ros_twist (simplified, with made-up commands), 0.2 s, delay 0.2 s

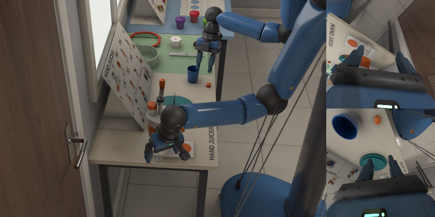R 354 -266 918, 14 32 -94, -92 40 0, 44. L 525 289 943, 15 -30 -94, 89 45 0, 92. Base. Camera 510 1350 1984, 1 -78 -63, -100 -2 1

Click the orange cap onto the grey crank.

right_twist: {linear: {x: -0.049, y: -0.073, z: -0.152}, angular: {x: 0.01, y: -0.01, z: 0.10}}
right_gripper: {position: 0.044}
left_twist: {linear: {x: 0.000, y: 0.000, z: 0.000}, angular: {x: 0.00, y: 0.00, z: 0.00}}
left_gripper: {position: 0.092}
cmd_vel: {linear: {x: 0.000, y: 0.000}, angular: {z: 0.00}}
